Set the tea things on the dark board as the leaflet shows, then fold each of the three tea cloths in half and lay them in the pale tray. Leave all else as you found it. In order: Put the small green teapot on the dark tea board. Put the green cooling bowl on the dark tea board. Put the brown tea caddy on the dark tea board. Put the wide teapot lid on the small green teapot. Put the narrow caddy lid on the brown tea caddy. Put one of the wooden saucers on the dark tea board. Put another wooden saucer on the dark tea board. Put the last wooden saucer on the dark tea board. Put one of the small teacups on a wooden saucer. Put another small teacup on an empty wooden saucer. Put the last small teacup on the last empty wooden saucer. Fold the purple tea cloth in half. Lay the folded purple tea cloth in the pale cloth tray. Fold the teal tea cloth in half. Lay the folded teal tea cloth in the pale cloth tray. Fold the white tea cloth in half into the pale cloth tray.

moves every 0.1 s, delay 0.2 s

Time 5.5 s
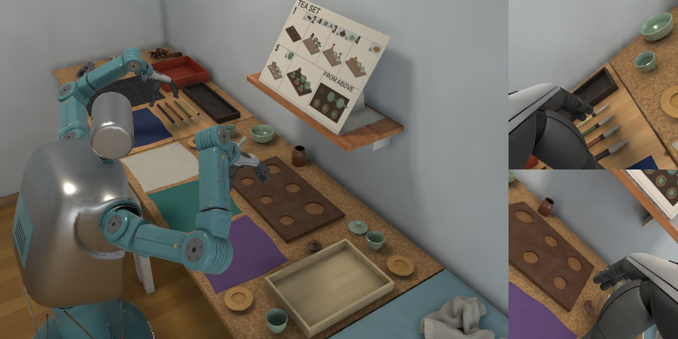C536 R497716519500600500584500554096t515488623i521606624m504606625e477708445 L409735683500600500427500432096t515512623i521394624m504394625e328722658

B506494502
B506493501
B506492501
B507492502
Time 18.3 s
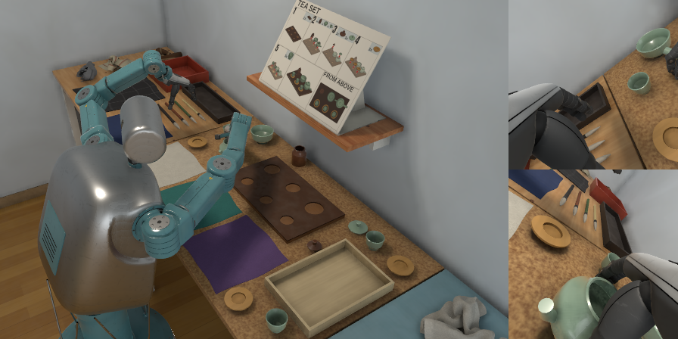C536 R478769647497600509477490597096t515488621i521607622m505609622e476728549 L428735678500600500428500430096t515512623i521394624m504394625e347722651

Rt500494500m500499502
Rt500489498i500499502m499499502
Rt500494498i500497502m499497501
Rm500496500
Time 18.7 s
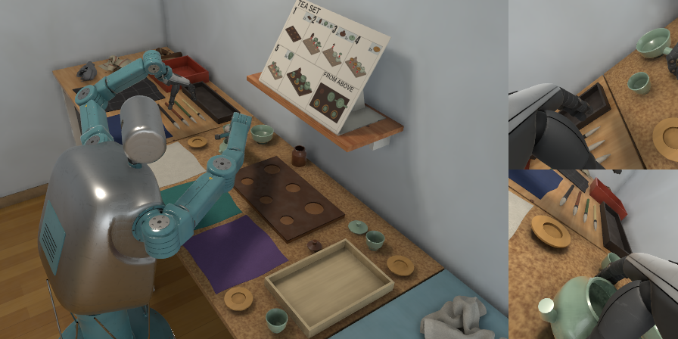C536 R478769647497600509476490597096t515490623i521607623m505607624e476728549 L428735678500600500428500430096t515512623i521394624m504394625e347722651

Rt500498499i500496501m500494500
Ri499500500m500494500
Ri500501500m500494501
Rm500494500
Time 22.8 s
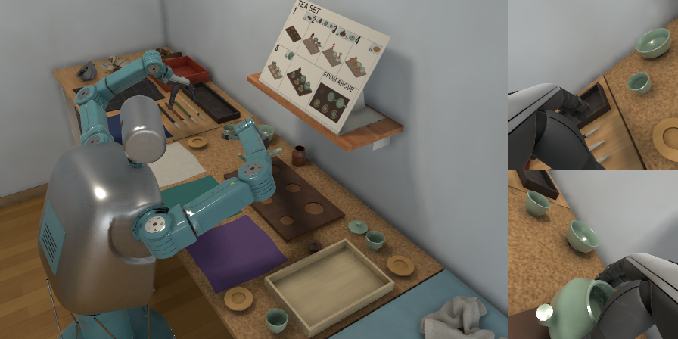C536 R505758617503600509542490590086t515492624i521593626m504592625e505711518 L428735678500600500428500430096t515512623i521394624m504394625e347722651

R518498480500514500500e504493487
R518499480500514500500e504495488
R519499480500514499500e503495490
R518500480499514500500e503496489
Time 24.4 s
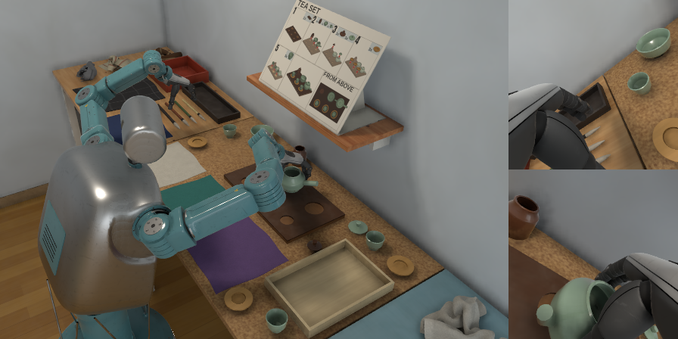C536 R535758585509600504594490533086t515492624i521593626m504592625e510705501 L428735678500600500428500430096t515512623i521394624m504394625e347722652

R519499480500514500500e500497495
R518499480500513500500e501499495
R517499481500513500500t500519503e501500496
R517500482499513500500e500499498
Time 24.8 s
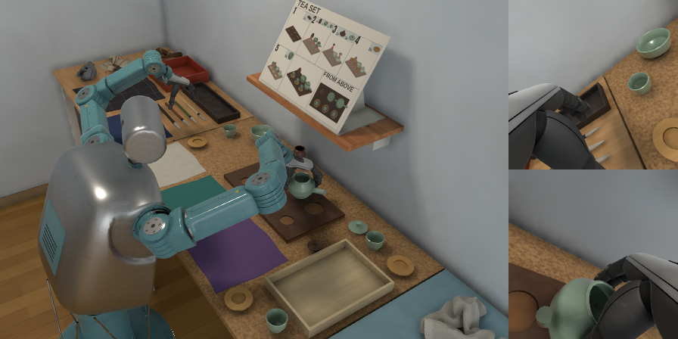C536 R544758576509600502599491511086t514492624i522593626m504592625e511705499 L428735678500600500428500430096t515512623i521394624m504394625e347722651

R515499485500511499500e500499500
R512499487500509499500
R509502490500507500500t501519503
R507506493499505500500
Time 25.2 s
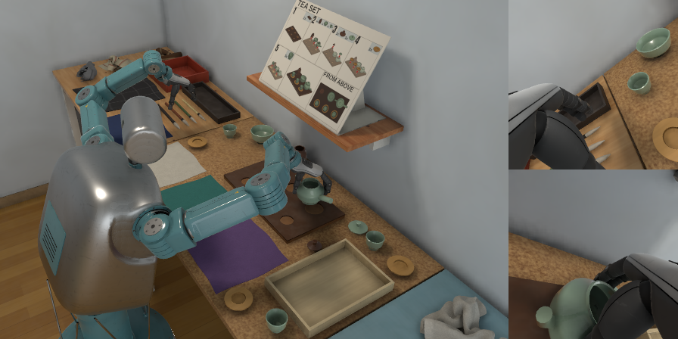C536 R551758568510600500599490493086t514491624i522592626m504592625e511705497 L428735678500600500428500430096t515512623i521394624m504394625e347722652

R504508496500503500500
R501506498
R500504499
R500503500
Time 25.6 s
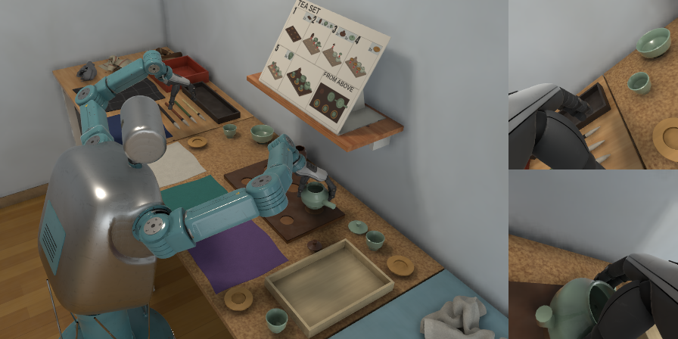C536 R555760565510600499598490485086t515491624i522592626m504591625e512706497 L428735678500600500428500430096t515512623i521394624m504394625e347722651

hold
hold
hold
R500500500t501519503i499488500m500489499
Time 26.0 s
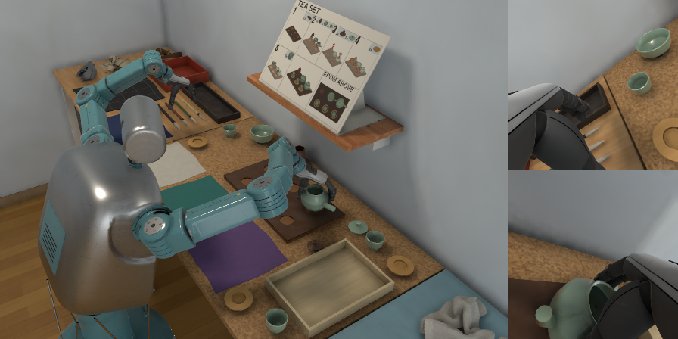C536 R555762565510600499598490485086t515491624i522592626m504591625e512707497 L428735678500600500428500430096t515512623i521394624m504394625e347722652

R500501500
R500503500
R500504499
R500504499
R500504500
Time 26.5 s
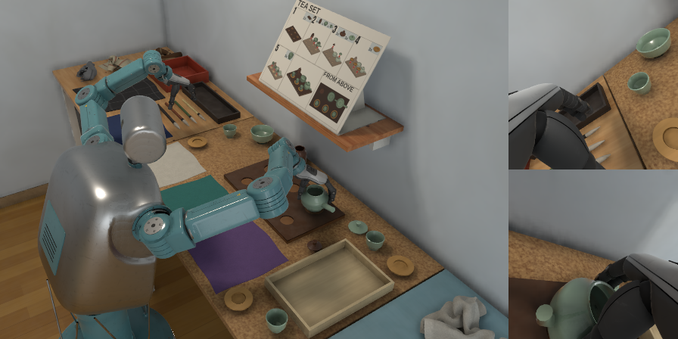C536 R555763565510600499598490485086t516491624i521592626m504591625e512708497 L428735678500600500428500430096t515512623i521394624m504394625e347722651

R500504500
R500504500
R500503500
R499504501
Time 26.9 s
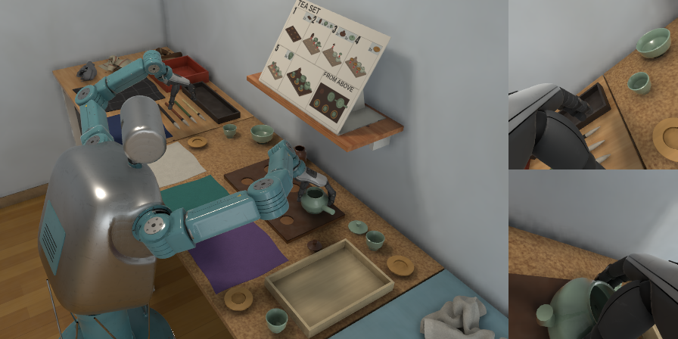C536 R555765565510600499598490485086t516491624i521592626m504591625e513709497 L428735678500600500428500430096t515512623i521394624m504394625e347722651

R500503500
R500499500
hold
hold
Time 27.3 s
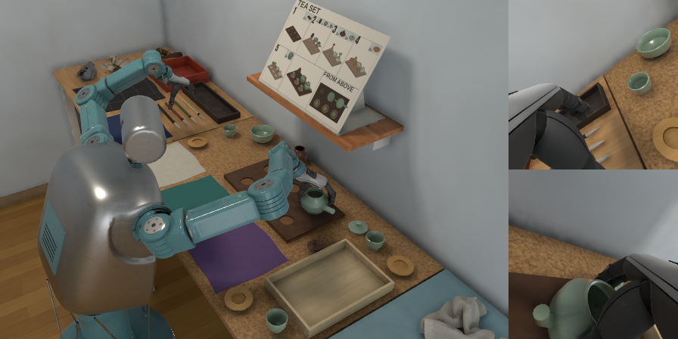C536 R555766565510600500598490485086t516491624i521592626m504591625e513709497 L428735678500600500428500430096t515512623i521394624m504394625e347722652

hold
hold
Rt499519504i500489501
R500500500t499514503i500491501m500492500
Rt500505501i500497500m500497500
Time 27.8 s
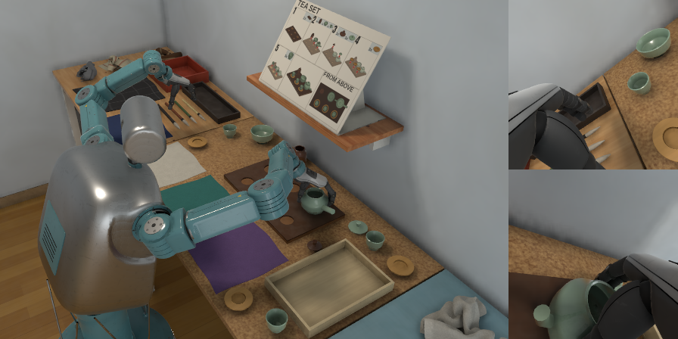C536 R555765565510600499598490485086t516491624i521592626m504591625e513709497 L428735678500600500428500430096t515512623i521394624m504394625e347722651

Rt500501500i500501500m500501500
Rt501500500i500501500m500501500
Rt500499500i500502500m500502500
Rt500499500i500502500m500502500
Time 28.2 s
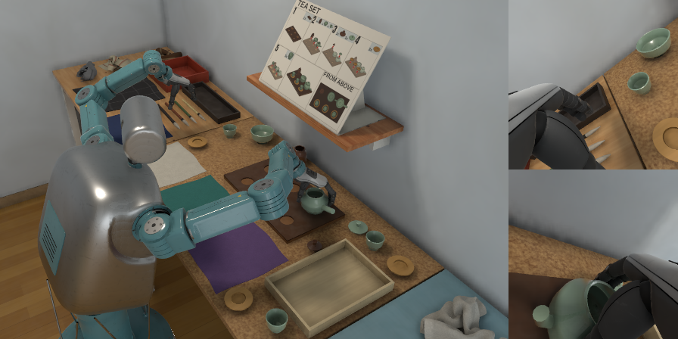C536 R555766565510600499598491485089t516489623i521593626m504592625e513709497 L428735678500600500428500430096t515512623i521394624m504394625e347722651

Rt500496499i500507500m500507500
Rt500491495i500515497m500517498
Rt499488493i500516494m500519496
Rt499495496i500509496m500512497
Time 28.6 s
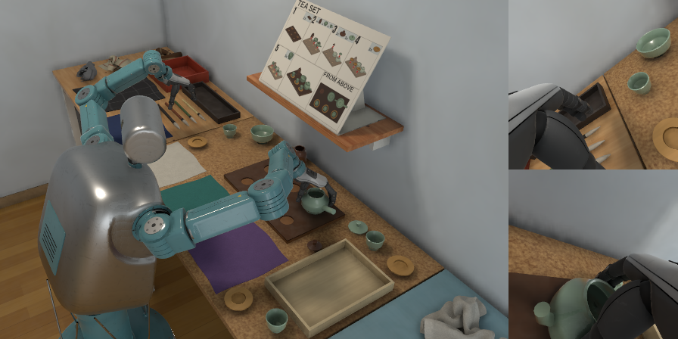C536 R555766565510600499598490485096t516486622i521600626m504598625e513709497 L428735678500600500428500430096t515512623i521394624m504394625e347722651

Rt499501500i500503498m500503499
Rt502504502i500503498
Rt502503502m500499500
Rt502501501
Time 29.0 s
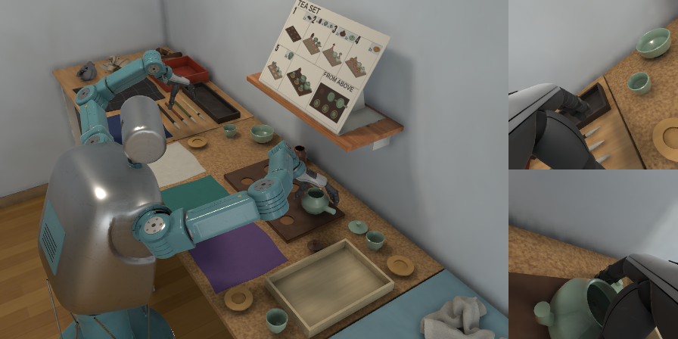C536 R555766565510600499598490485096t515480619i521608623m504613622e513709497 L428735678500600500428500430096t515512623i521394624m504394625e347722651

Rt499500500
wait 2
Rt499500500 Lt500501500i500498500
Lt500507497i500492496m500495498
Lt498514492i500483490m500489493
Lt500519488i500480487m500481487
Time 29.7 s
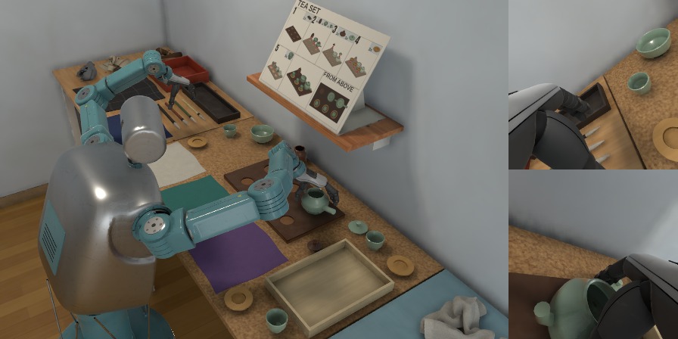C536 R555765565510600499598490485096t516482620i521609623m504612622e513709497 L428735678500600500428500430096t515512623i521394624m504394625e347722651

Lt502517487i500481485m500481486
Lt500511490
Lt500506495m500494495
Lt497502498m500498498
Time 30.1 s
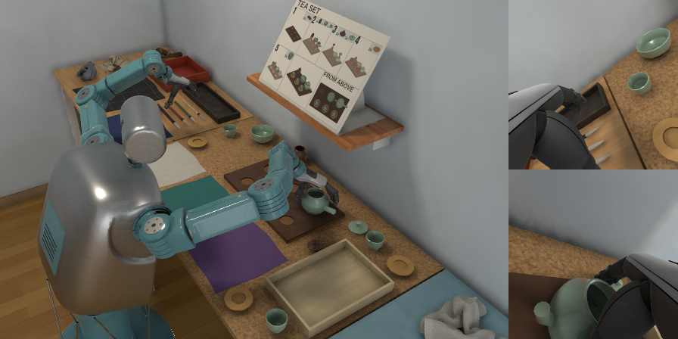C536 R555765565510600499598490485096t515482620i521609623m504612622e513709497 L428735678500600500428500430096t515531612i521375613m504376614e347722651

Lt500501499
R500499500 L502500500t501500499
R500496500 L505501500t501500500i500501500
R500491500 L511503499500501500500t500499500i500502501m500501500
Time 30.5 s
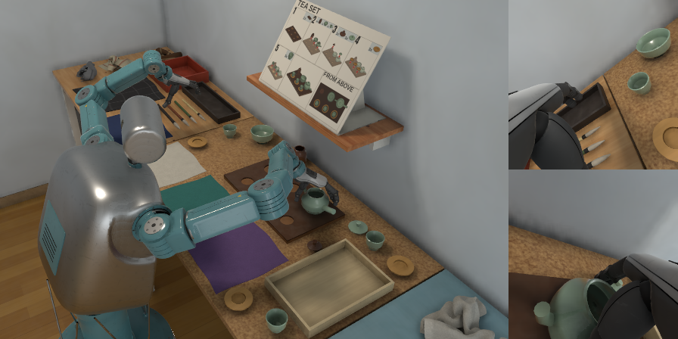C536 R555765565510600499598490485096t515482620i521609623m504612622e513709497 L428735678500600500428500430096t514536607i521370607m504370609e347722651

R500485500 L518505499t500496503i500504503m500502501
R500479499 L526506499500501500500t500497503i500501502
R500473499 L533508499500502500500t500493505i500504502m500503501
R502473496500498501500t500502501i500499500m500499500 L538509498t500500501i500501501m500501501
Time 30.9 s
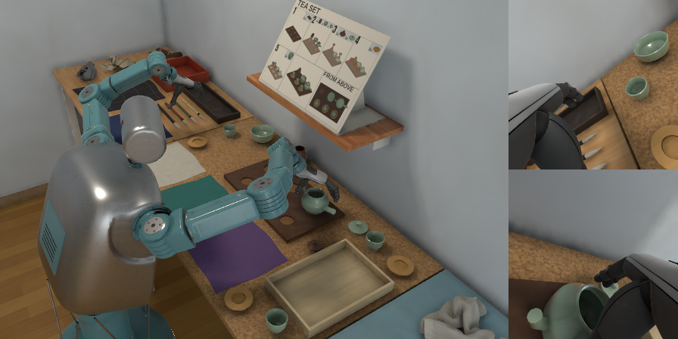C536 R555761565510600499598490485096t515482620i521609623m504612622e512708497 L434737678500600500428500431096t515534608i521373609m504371609e350721652

R507479491499495501500t500506502i500496501m500498501 L540510498500502500500t500498502i500503503m500503504
R512488484499491502500t500505503m500495503 L540509498500502500500t500498502i500502503m500503504
R515494478500487503500t500504502e503498469 L540509498501503500500t500497503i500504504m500504504
R516498475500485503500t500503502i501499500m500495502 L540509498t500497502i500505504m500505504e532495501
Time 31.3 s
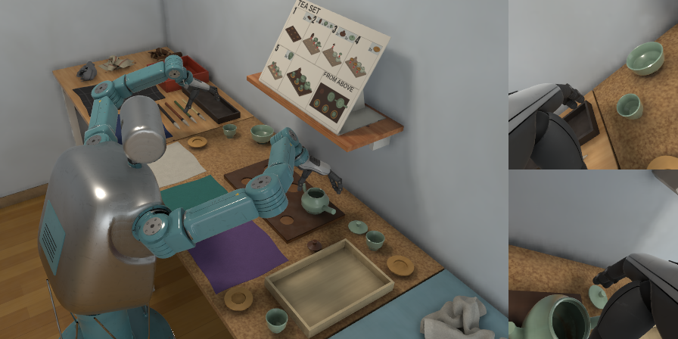C536 R556752563509600499599491488096t515484621i521604625m504611622e512704494 L447740677500600499426499433096t515532611i521374611m504373611e362719655

R517499474500485503500t500504502m500495501 L540509498500502499500m500505504e532494499
R517500475499485503500t500509501i500500499m500490500 L539509499500502499500t500498501i500505503m500505504
R517500476500485502500t500509501i500502499m500495500 L539509498500502499500
R518503479500485502500i500497499m500493500 L539510498501502500500t500498502i500504503m500504503
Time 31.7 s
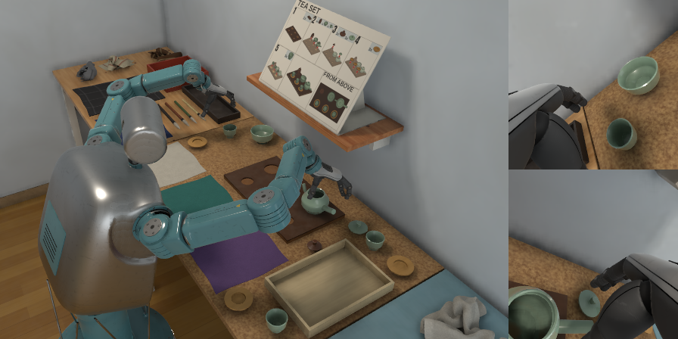C536 R563750552504600500599496511096t515490624i521597627m504604625e513705481 L466744677500600499424499435096t515528613i521380616m504379617e376716656

R520506483499486502500t500506500i500497498m500495500 L540510498501502500500t500498502
R522508488499487502500t500510500i500508498m500490500 L539511498500502500500t500498502i500503502m500504502
R523511493500488501500t500506500m500490500 L539511499500502499500t500496502
R524514497500489501500t500508500m500488500 L538512499t500495502i500502501m500502501
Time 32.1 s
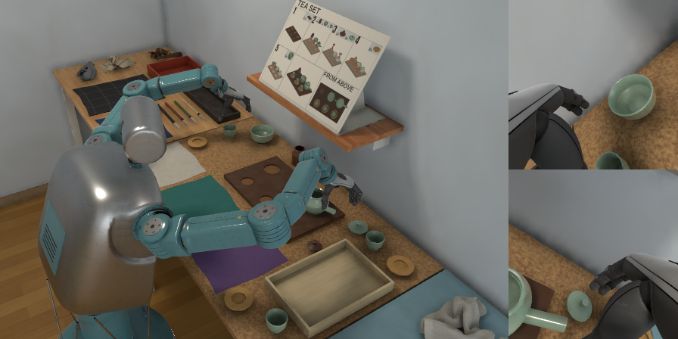C536 R571752544501600500595499532080t516500624i521593626m504595625e513709471 L483748676499600500422499438096t515525616i521384619m504384620e391716654

R524516500500490500500m500495500 L536512499t500494502i500503501
R522515503500491500500t500510500m500495500 L531512499t500491503i500508503m500504501
R519514503500493500500t500504500m500495500 L527511499501501500500t500502499i501500500m500501500
R515511503500494499500t500504500m500495500 L522509500t500501500i500499500m500501500
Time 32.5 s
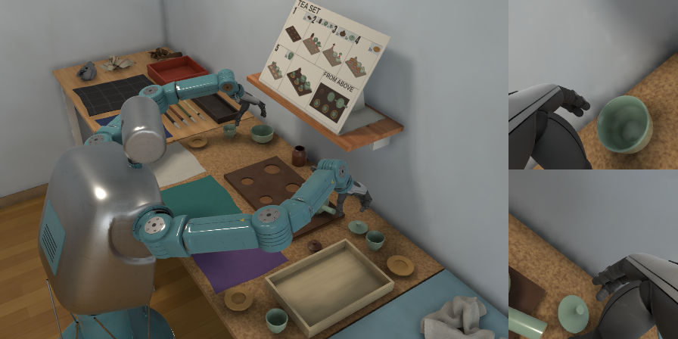C536 R581757543500600500589500546070t516508624i521603625m504584625e515714473 L498753676500600499421499439096t515519618i521388620m504386621e407718648

R512509502500495499500t500503500m500495500 L518507500t500495502i500503501m500502501
R509506501500496500500m500495500 L513506500t500501500i500499500m500499500
R506504501500498500500t500503500 L508504500t500495502i500504502m500502501
R503502501 L504501500t500504499i500497499m500498500
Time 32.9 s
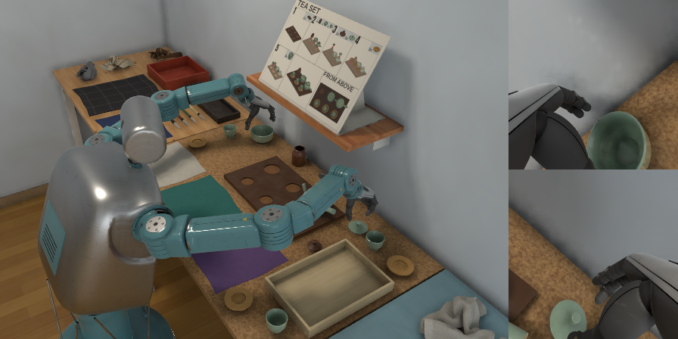C536 R587762544500600500585500553062t516514624i521603625m504578625e516718478 L507757676499600500420499440096t515516620i521391621m504389622e418720642

Rt500503500
hold
Rt500502500 L500500500
Rt500502500i500497501m500498500
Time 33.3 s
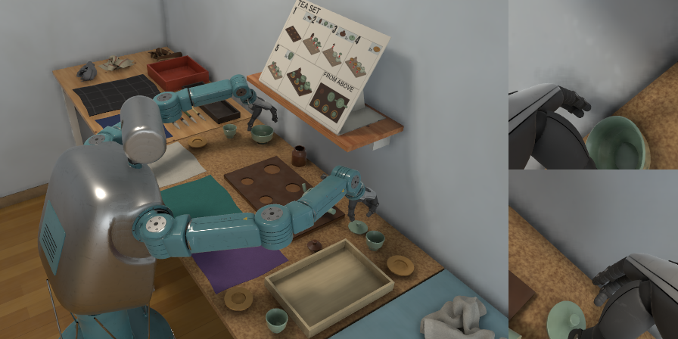C536 R588763544500600500584500554057t516517624i521603625m504575625e517719480 L509758676500600500420500440096t515519620i521388621m504387622e421721640

Rt499500500i500499500m500500499
Rt500501500i500494500m500501500
Ri500492499m500501500
Ri500493499
Ri500491499
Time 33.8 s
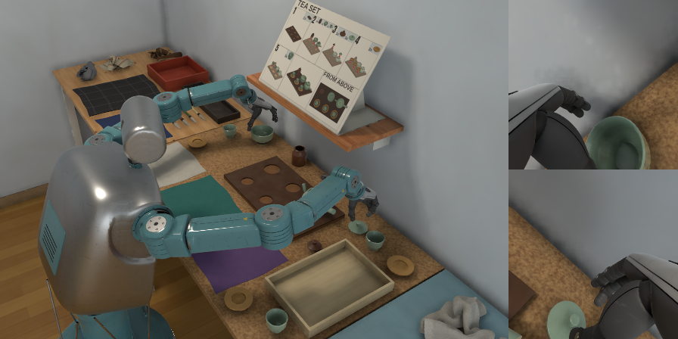C536 R588763544500600500584500554053t515518624i521597626m504575625e517719480 L509758676500600500420500440096t515519619i521388621m504387622e421721640

Ri500488500
Rt500498500i500488500
Rt500499500
Rt500508499i500498500m500497500
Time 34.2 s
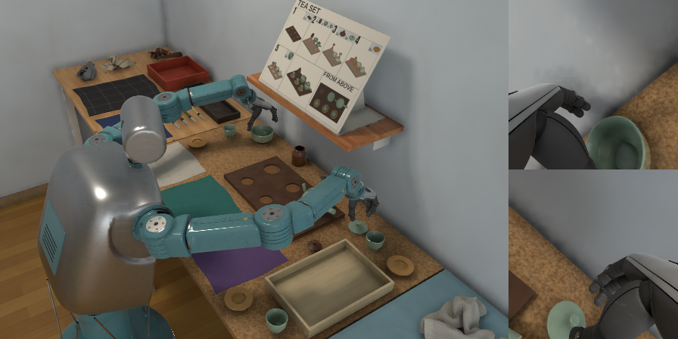C536 R588763544500600500584500554046t515519624i521584625m504575625e517719480 L509758676500600500420500440096t515519619i521388621m504387622e421721640

Rt500501500i500496500m500499500 L500501500
Rt500503500m500499500 L500503500t500499500m500501500
Rt500497500i500496500m500502500 L500506500
L500509500i500501500
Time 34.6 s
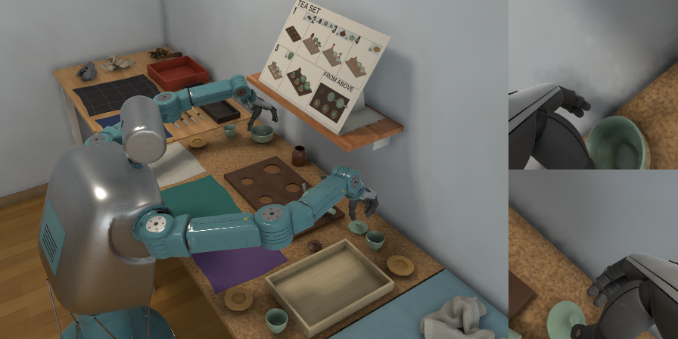C536 R588763544500600500584500554039t515522624i521578625m504573625e517719480 L509758676500600500420500440096t515519619i521388621m504387622e421721640

Rm500501500 L500511500t500498501i500502501m500501500e498502502
L500512500t500494503i500504502m500502501e498502502
L500511500t500498500i500501500m500501500
L500510500t500501500i500499500m500499500
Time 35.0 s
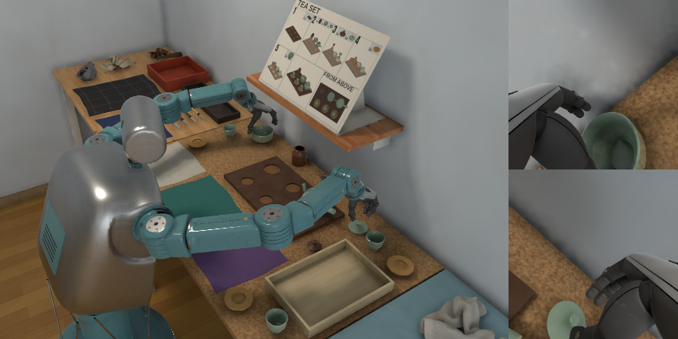C536 R588763544500600500584500554041t515520624i521575625m504575625e517719480 L509761675500600500420500440096t515518620i521389621m504388622e420722641

L500507500m500499500
L500504500i500499500
L500502500
hold
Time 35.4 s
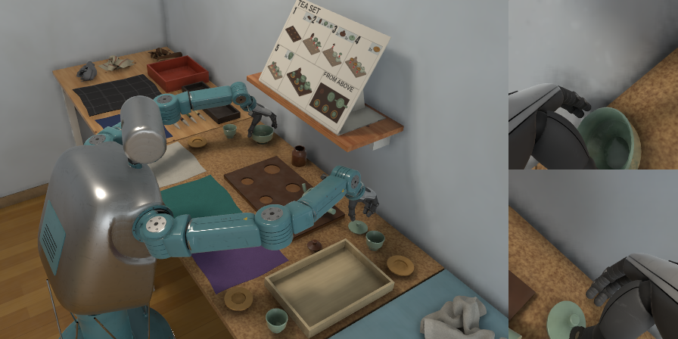C536 R588763544500600500584500554041t515519624i521575625m504575625e517719480 L509765676500600500420500440096t515517621i521389621m504388622e420723641

hold
Lt500499500i500501500
Lt500495503i500505503m500505503
hold
Lt500495502i500506502m500505502
Lt500495502i500506502m500506501
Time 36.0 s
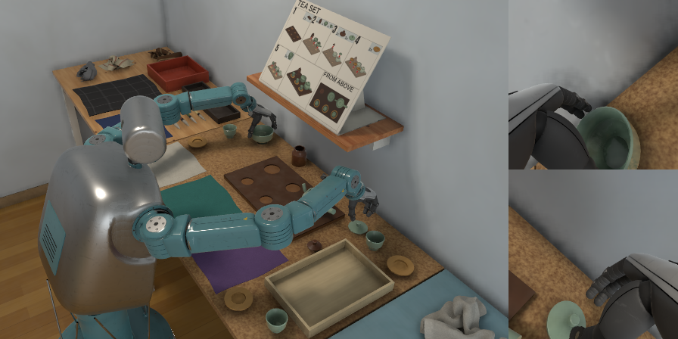C536 R588763544500600500584500554041t515519624i521575625m504575625e517719480 L509766676500600500420500440096t515515622i521391623m504390624e420724641

Li500506501m500505500
Lt500498501i500498499m500505500
Lt500502499m500505500
Lm500506500
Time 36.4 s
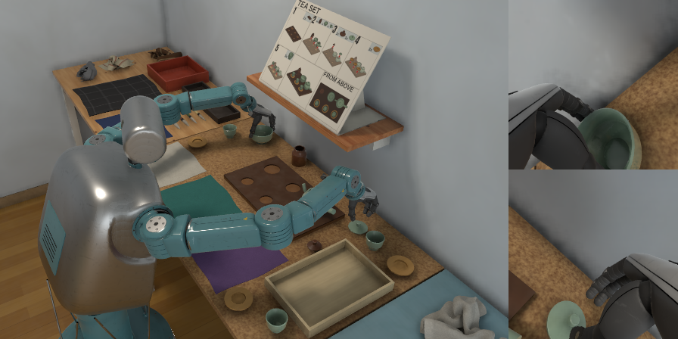C536 R588763544500600500584500554041t515519624i521575625m504575625e517719480 L509766676500600500420500440096t515511623i521401626m504397625e420724641

Lm500505500
Lm500505500
Lm500505500
Lm500505500
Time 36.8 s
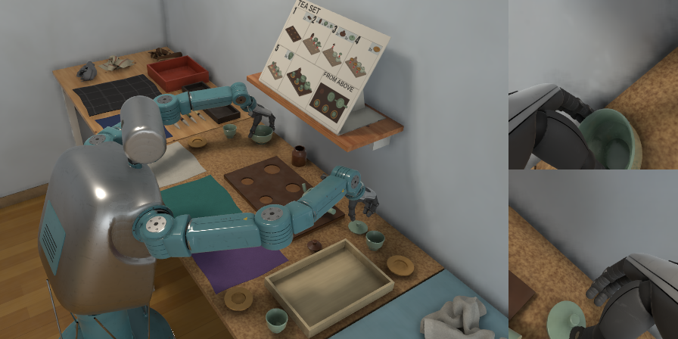C536 R588763544500600500584500554041t515519624i521575625m504575625e517719480 L509766676500600500420500440096t515513622i521400626m504404625e420724641

Lm500501500
Lt500488503i500501500m500502500
Lt500481505i500505501m500504500
Lt500478505i500507502m500506500
Li500507502m500507500
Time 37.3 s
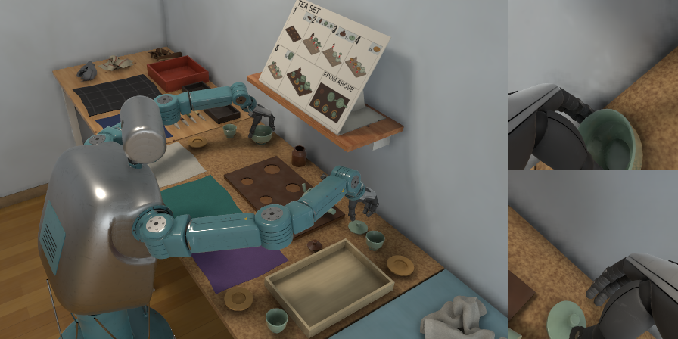C536 R588763544500600500584500554041t515519624i521575625m504575625e517719480 L509766676500600500420500440093t515512623i521401626m504407625e420724641

hold
Lt501481504
hold
hold
L501500500
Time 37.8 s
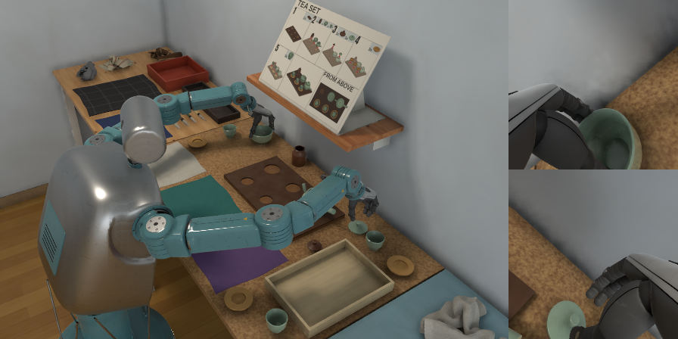C536 R588763544500600500584500554041t515519624i521575625m504575625e517719480 L509765676499600500420499439091t515510624i521402626m504406625e420724641

L500497500
L500493500
L499489499
L498486496
L498486493
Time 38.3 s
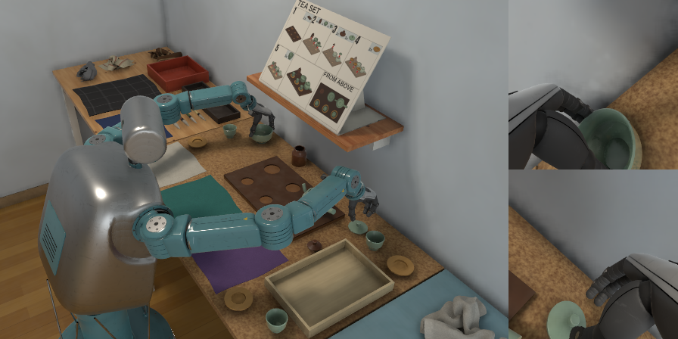C536 R588763544500600500584500554041t515519624i521575625m504575625e517719480 L509764676499600500420500440091t515509624i521401626m504406625e420723641

L499490486500502500500t499482504
L500493479500504500500
L500496473500505500500
L500497470500505500500
